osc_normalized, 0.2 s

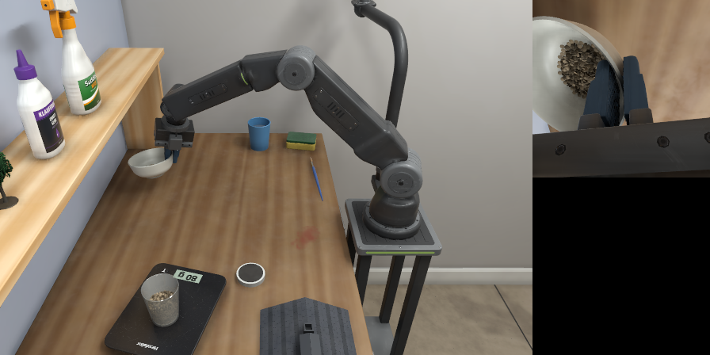R 555 -204 110, 25 -13 -96, -94 -28 -20, 9. Camera 296 791 698, 0 -83 -55, -100 0 0

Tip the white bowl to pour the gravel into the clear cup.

[-0.083, 0.292, 0.058, 0.087, 0.016, 0.024, 1.00]
